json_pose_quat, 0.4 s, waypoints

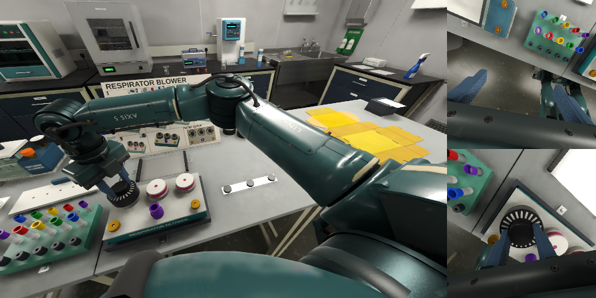R 444 118 128, 0 0 -100, 66 -75 0, 37. L 373 424 265, 0 0 -100, 0 -100 0, 110. Base. Head -26 41. Camera 105 -37 475, 68 -33 -66, -43 -90 0
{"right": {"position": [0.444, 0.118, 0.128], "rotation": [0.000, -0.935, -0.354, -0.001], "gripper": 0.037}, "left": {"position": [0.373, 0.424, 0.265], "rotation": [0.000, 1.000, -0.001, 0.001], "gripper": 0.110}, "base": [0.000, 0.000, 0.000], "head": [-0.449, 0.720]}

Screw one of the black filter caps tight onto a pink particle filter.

{"right": {"position": [0.447, 0.116, 0.120], "rotation": [0.002, -0.938, -0.348, -0.002], "gripper": 0.027}, "head": [-0.448, 0.720]}
